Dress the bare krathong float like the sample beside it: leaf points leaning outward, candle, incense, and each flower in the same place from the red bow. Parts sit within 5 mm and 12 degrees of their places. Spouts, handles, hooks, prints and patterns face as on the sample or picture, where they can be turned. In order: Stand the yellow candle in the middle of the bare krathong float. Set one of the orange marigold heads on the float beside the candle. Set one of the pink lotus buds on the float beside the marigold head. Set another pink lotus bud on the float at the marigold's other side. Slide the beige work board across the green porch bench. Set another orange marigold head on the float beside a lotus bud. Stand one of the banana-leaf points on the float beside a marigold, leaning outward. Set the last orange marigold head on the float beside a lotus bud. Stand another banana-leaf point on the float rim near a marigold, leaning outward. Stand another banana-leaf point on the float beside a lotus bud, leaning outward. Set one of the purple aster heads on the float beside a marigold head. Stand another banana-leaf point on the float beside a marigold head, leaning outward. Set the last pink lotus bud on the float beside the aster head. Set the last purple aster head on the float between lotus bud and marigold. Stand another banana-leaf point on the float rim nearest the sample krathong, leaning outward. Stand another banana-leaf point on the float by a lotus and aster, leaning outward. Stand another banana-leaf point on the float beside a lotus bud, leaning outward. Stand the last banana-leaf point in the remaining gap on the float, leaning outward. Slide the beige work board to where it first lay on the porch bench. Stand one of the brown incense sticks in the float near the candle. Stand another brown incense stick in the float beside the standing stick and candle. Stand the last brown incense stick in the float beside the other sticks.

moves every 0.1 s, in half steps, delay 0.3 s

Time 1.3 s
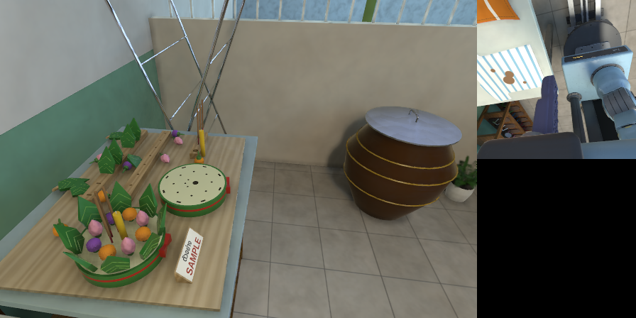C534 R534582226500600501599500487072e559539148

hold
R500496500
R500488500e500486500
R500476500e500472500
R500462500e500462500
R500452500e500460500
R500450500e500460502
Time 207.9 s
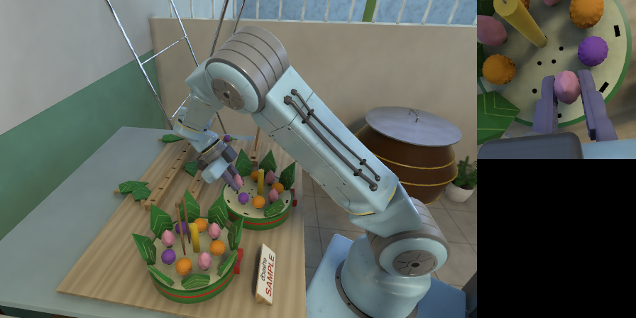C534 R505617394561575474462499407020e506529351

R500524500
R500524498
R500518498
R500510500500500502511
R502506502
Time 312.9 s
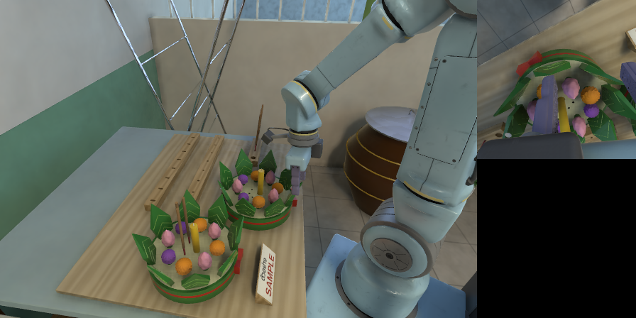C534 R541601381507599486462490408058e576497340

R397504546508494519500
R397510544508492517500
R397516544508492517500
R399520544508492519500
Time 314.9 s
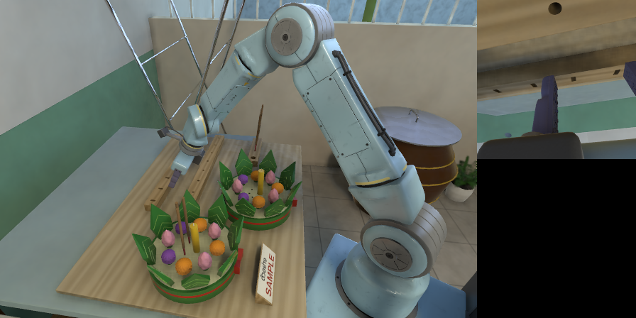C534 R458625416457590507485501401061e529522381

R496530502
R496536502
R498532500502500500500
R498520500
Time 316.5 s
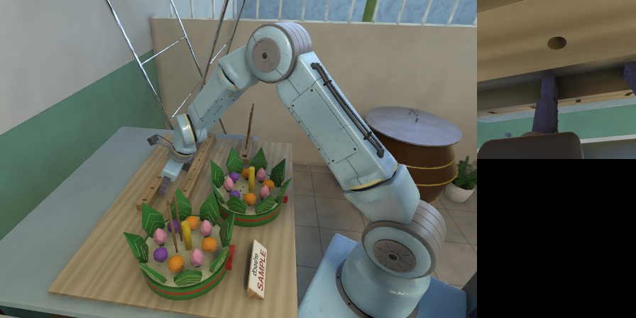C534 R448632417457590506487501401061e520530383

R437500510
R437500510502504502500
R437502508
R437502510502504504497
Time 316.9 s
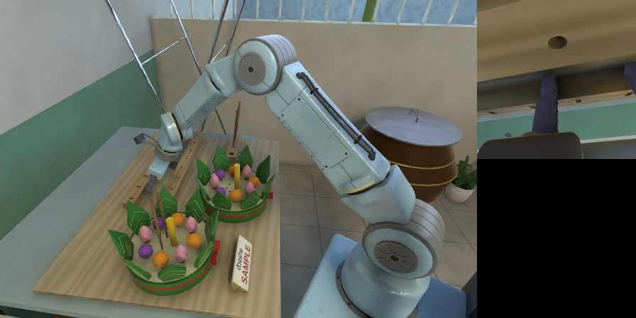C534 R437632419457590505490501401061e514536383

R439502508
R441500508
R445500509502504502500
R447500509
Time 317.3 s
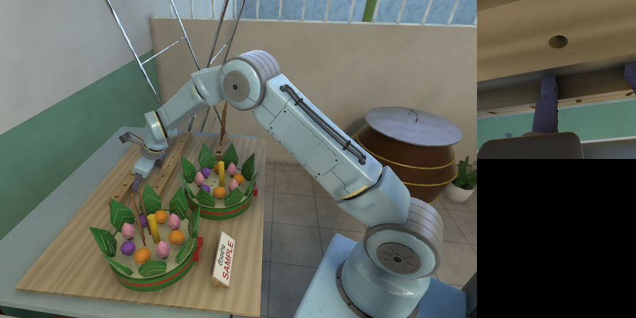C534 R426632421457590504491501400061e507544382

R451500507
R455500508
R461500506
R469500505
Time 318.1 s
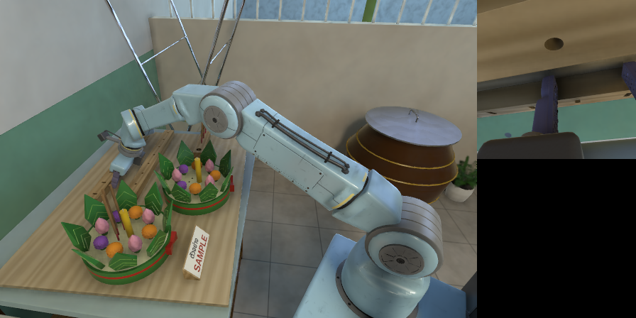C534 R410632423457590504492501400059e497558381

R512502499
R512500499
R506498501
hold
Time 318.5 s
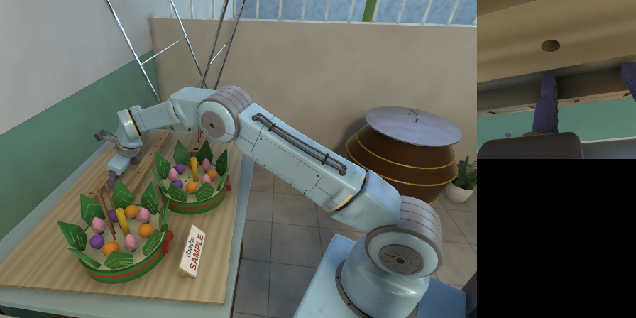C534 R408632423456590505492501400058e496560381

R500500500500500500500
R500496500
R500478500
R504454502
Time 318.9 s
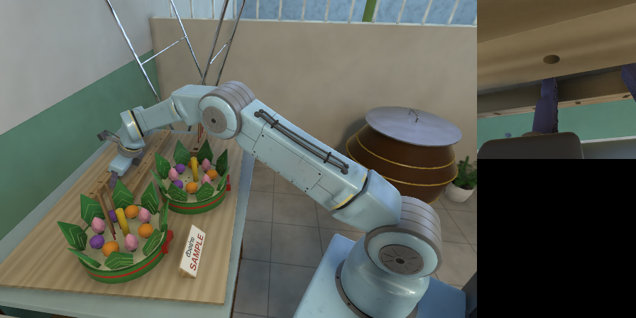C534 R409632423456590506490501401058e497558380

R517436514500494498500
R533428527500488496500
R552430543501484494500
R563438552501482492460
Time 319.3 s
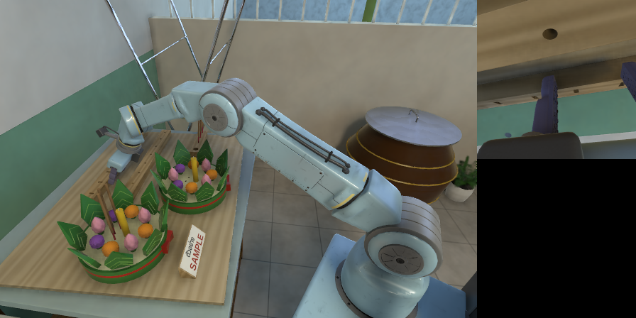C534 R410627423456590506490502400058e498555380

R571446559501482492460
R573448559499482494460e546480543
R572450561499482494469e546486545
R574454564499482494500
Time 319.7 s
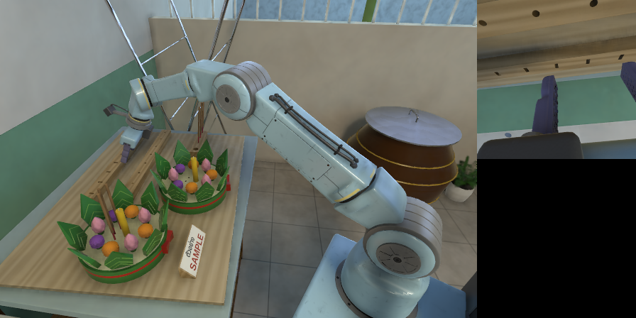C534 R420612432460591502501502400056e505548385

R573456559499480494500
R574456562501480494500
R576456562500482496500
R576460562498482496500
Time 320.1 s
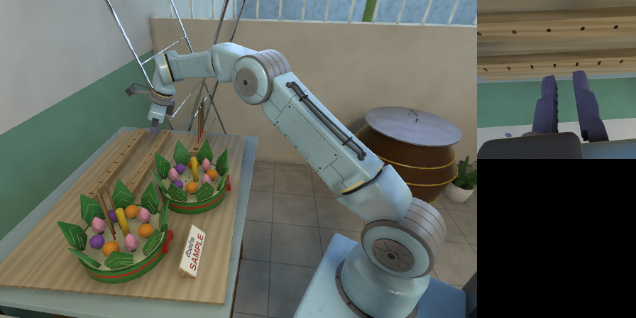C534 R436601445464593496515501401015e515544394

R576466562499482494500
R573478559498482496500
R554498541498486498500
R534516523498492498500
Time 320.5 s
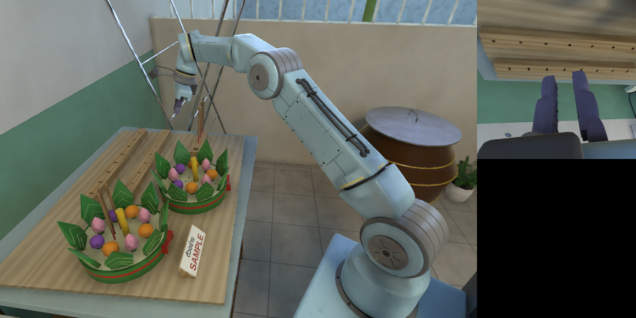C534 R453591459468594491530501405015e523546402

R513516507
hold
hold
hold
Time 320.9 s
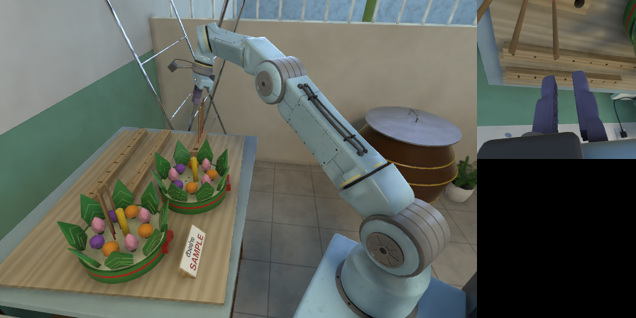C534 R465590468472595486540499408015e527551409

R496506504500500496500
R491510505499500492500
R489514505497498492500
R494514503499500494500e471588525
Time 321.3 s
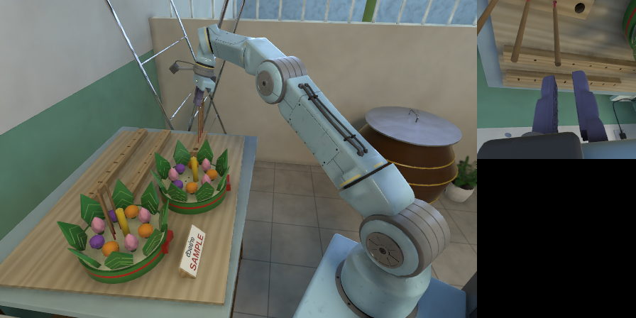C534 R466591468472595486540498408015e527551409

R494524501498502496500e489538509
R496534498e509470493
R503534494e517442490
R503536492e515454491
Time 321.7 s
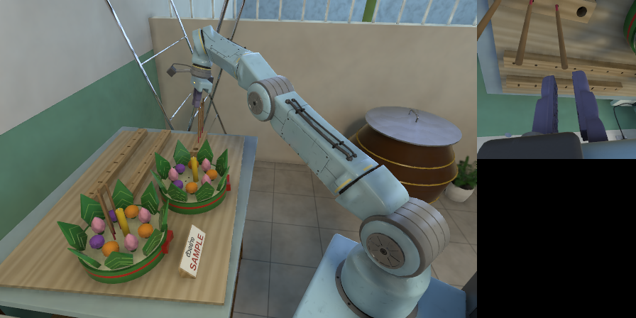C534 R464593470478596485540495408015e522566413

R501538494
R502536496
R502524496
R503510494
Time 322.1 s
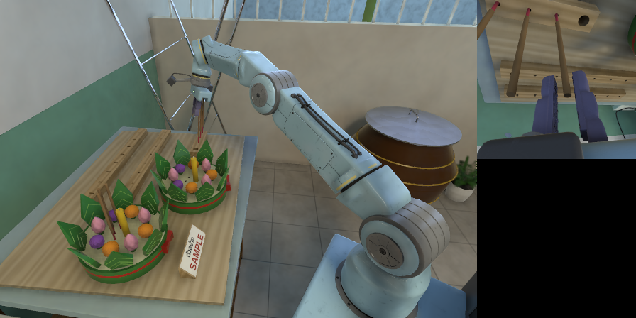C534 R464601468478596485539494408015e524559412

hold
hold
R500498500500498498485
hold
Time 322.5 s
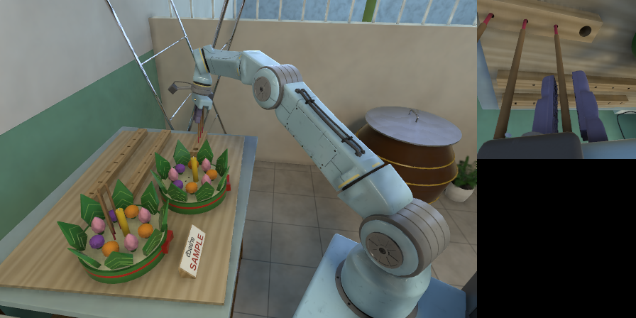C534 R464607467478596485539494408015e526555411

R500500500500500500500
hold
hold
hold
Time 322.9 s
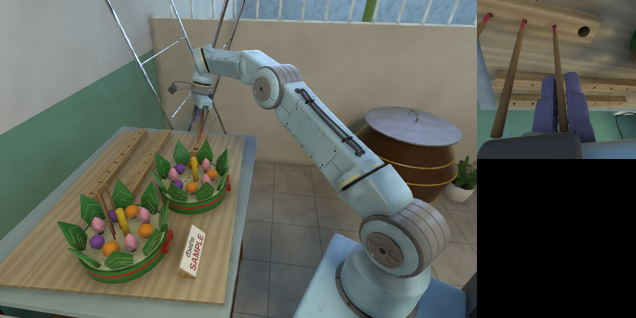C534 R464606467479597485540494408006e525556411

R500482500
R500462502
R500444502
R498444496500496500500
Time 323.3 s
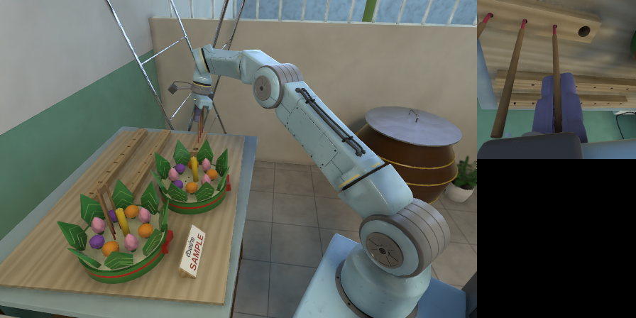C534 R464606467478596485540495408004e526555411

R499440470502486500500
R502436442504476500500
R504444422504472500500
R502466416504472498500
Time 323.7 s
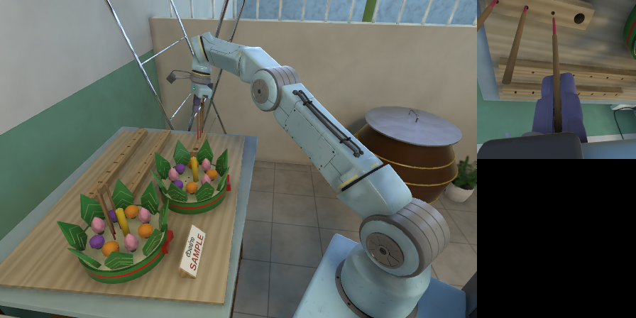C534 R464596467479596485541494409004e524557411

R503478406504470500500
R504482398504468500500
R505488392502466500500
R503496390502466500500e530442445
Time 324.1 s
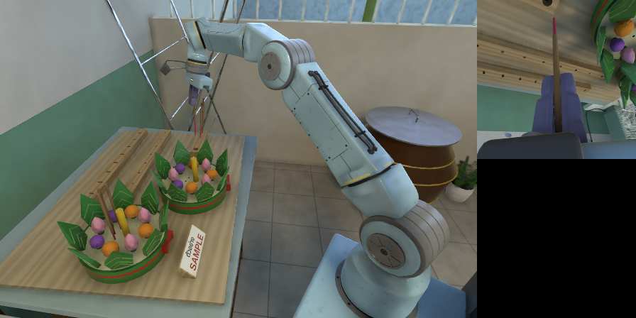C534 R465585452482597484558497418004e528538400

R503502390502466500500
R501510390502466500500
R500522396500468500500
R503534406500468500500
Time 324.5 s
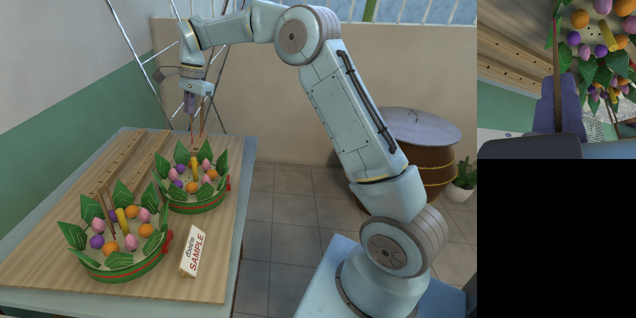C534 R466583429485597482576500435004e535522386

R503544428502474500500
R504546458500484500500
R504532482
R502514496500498500500
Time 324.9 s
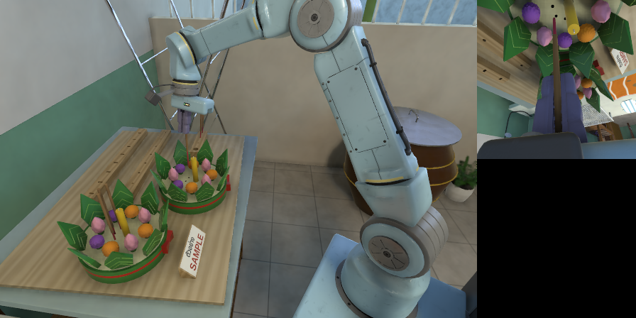C534 R466587406490597480590501456004e538514376

hold
hold
hold
R500500498
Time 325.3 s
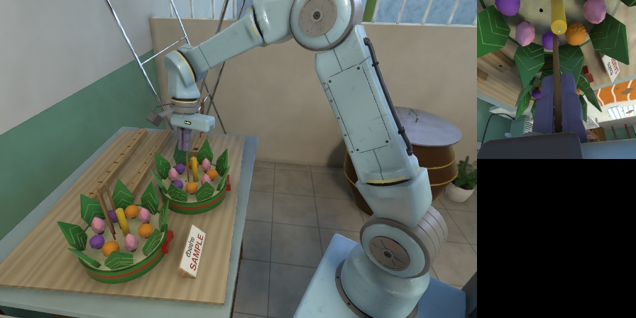C534 R467594400491598480593501463004e538514375

R496502496502500500500
R493506491
R495508493502500500500
R498508498
R500508500
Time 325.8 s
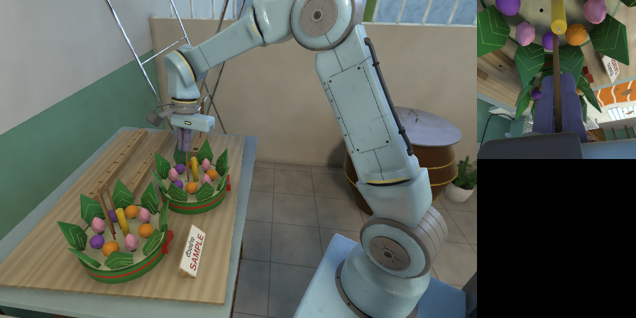C534 R466594400491598481593501463004e538514374

R500510500
R500510500
R500510500
hold
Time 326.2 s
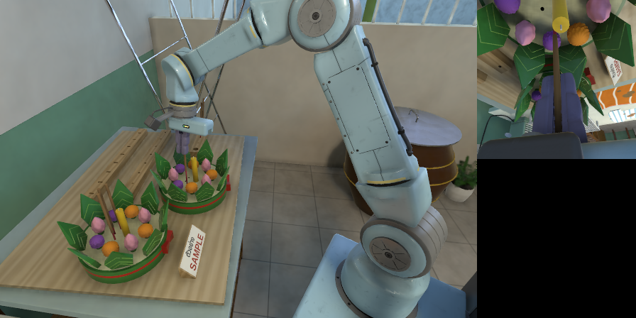C534 R466596399491598481593502463004e537514374

hold
R500504502
R500496502
R500490500
R500488498
R500492500
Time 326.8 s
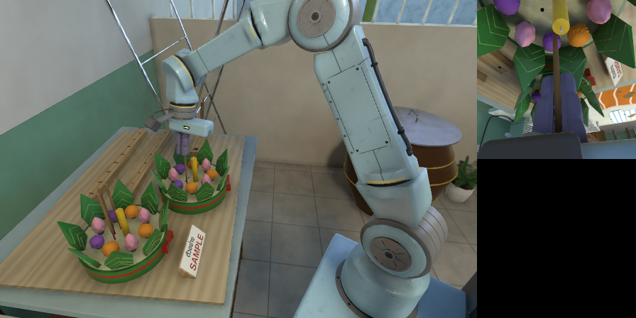C534 R466597399491598481593502463004e537514374

hold
hold
hold
R500506500
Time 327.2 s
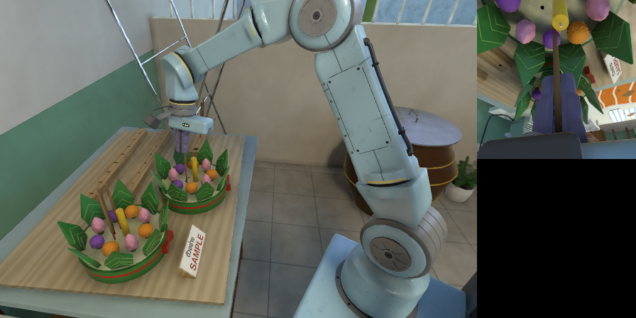C534 R466595399491598481593502463004e537514374

R500510500
R500510500
R500510500
R500510500
R500510500
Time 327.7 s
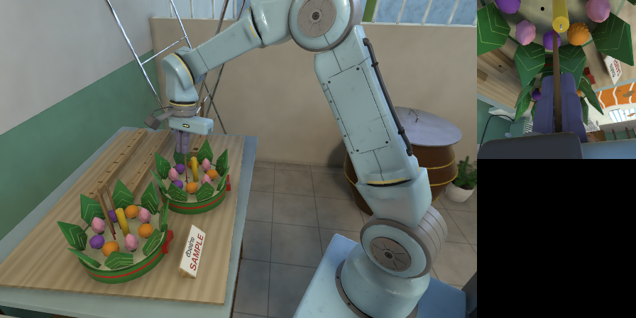C534 R466596399491598481593502463004e537514374

R500512500
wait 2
R500504500
R500496500500500498500
R498494498504500496500
R496494496506500497500
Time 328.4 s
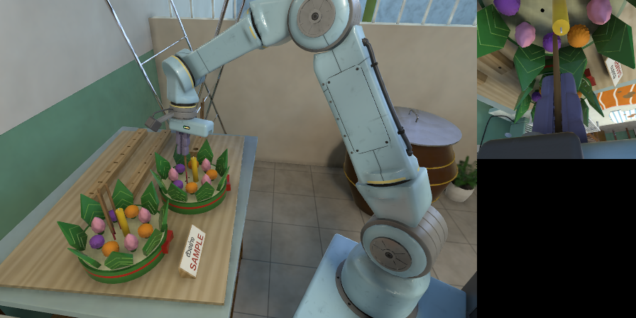C534 R466597399491598482593502463004e537514374

R498496498506500499500
R500498500
R500500500500500500500
hold
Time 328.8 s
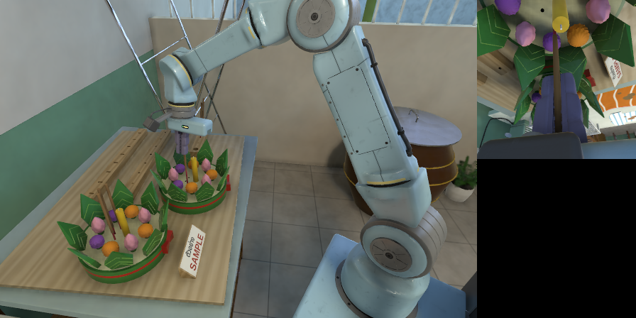C534 R465596399492598484593501463004e536514373

hold
R500502500
R500506500500500498500
R502508500
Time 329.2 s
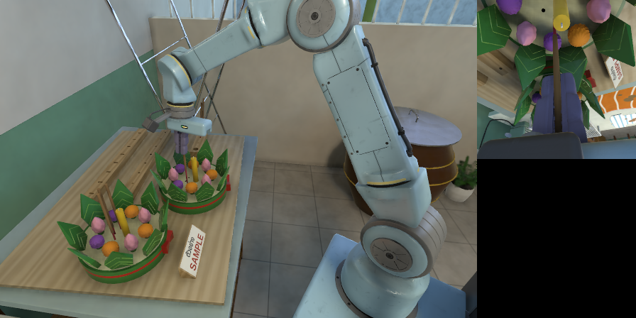C534 R465596399493599485593501463004e536514373

R502508500
R500508500
R500510500
hold
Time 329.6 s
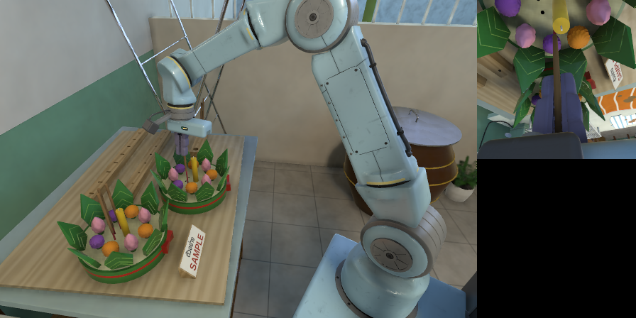C534 R466597399493599485593501463004e536514373

hold
hold
R500510500
R500520500
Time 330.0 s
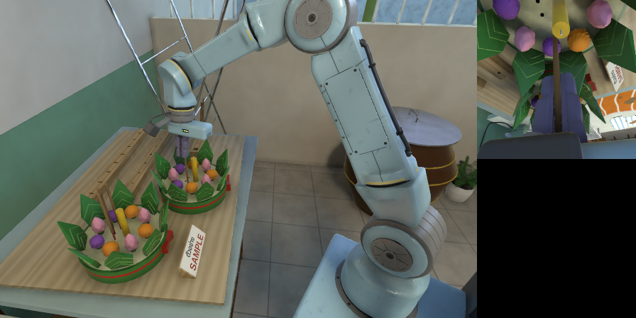C534 R466598399493599485593501463004e535514373

R500526500
R500524498e497508514
R500516498
R500508500500500500510
R500504500500500500507
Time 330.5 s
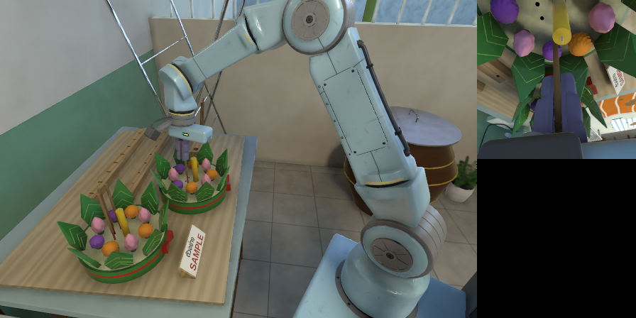C534 R466601399493599485593501463004e535515374

hold
hold
hold
hold
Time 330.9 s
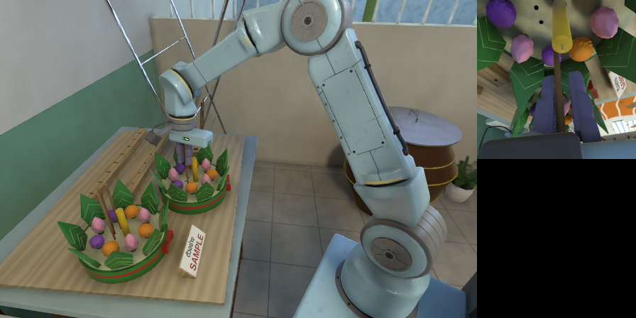C534 R466604399493599486593501463015e534516375

hold
R498500502
R496496502
R500476504
R503454508
R505446515498502500500
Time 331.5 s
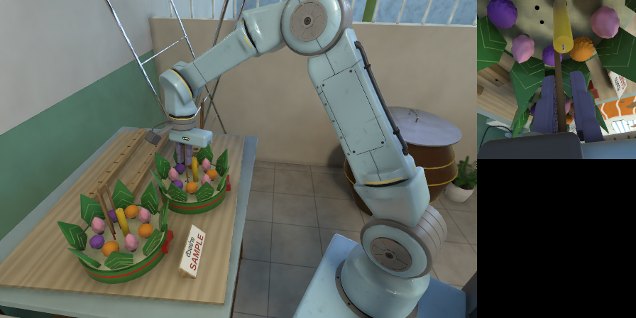C534 R465604399493599485593501463013e534516375

R502450520498506502500
R501462534500512504500
R501470548500520504500
R503480573497530506500
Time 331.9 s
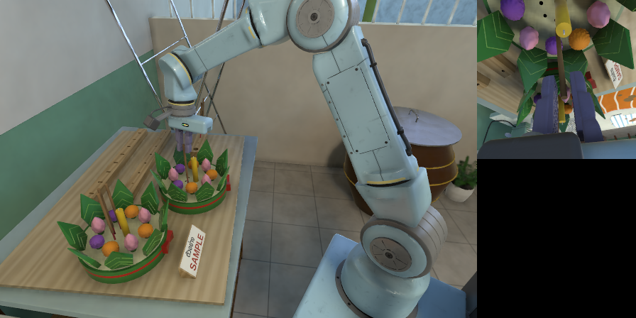C534 R466594401493599485593501462013e536514374

R505484593495536508503
R506486605495540510500
R504492607495540510500
R506494607493540509500
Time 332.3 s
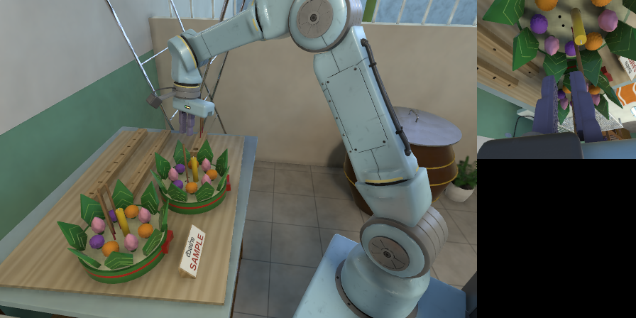C534 R466588414486598485584504446013e538515377

R505496609491540511500
R505498609491540511500
R506498607489538509500
R505502609489538509500
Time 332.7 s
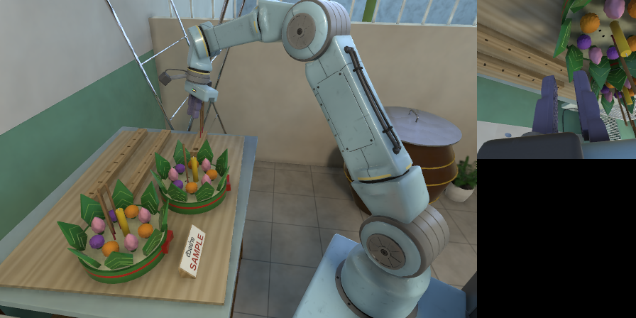C534 R467586438475596486563505423016e537521387

R506504607489538511500
R505508591489534509500
R501512572489526509500
R500516564491522507500
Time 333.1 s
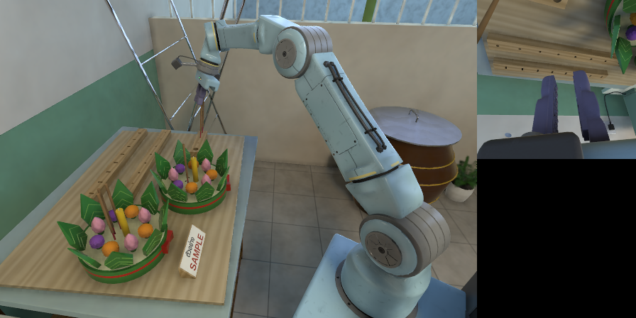C534 R469585462465593487538502407016e535533401

R501526548493518505500
R499532530496514504500
R499520514
hold
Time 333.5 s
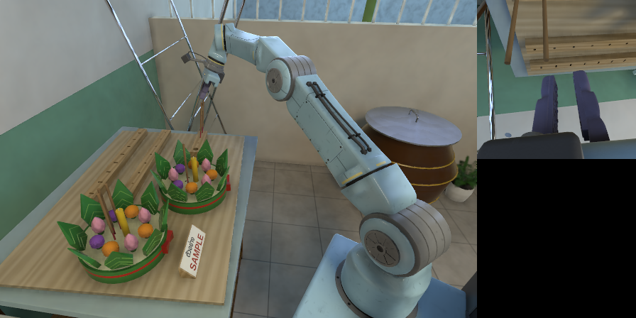C534 R469588478457590488519496402016e533551413

R500502500
hold
R500502500
R496512498
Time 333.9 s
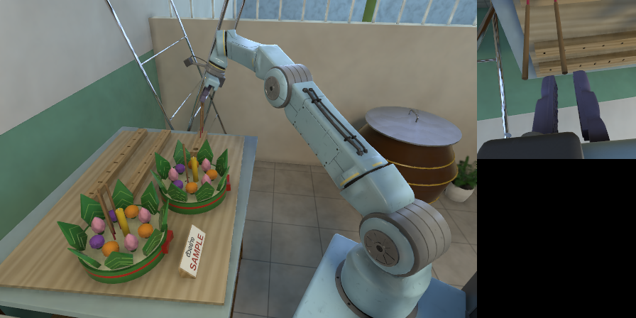C534 R469592480455589489515495401016e533557416

R494526495
R495532493
R499532494
R498530496
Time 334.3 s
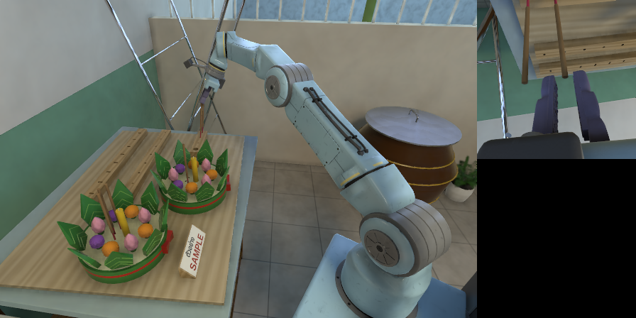C534 R469594480455589489515495401016e533556416

R498532496
R496532496e508500505
R498530496e508500505
R501520494
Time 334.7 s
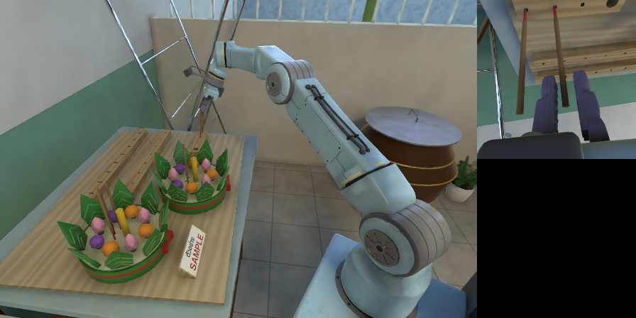C534 R468601479455589489515495401016e533554415

R501506494
R500498496
hold
hold
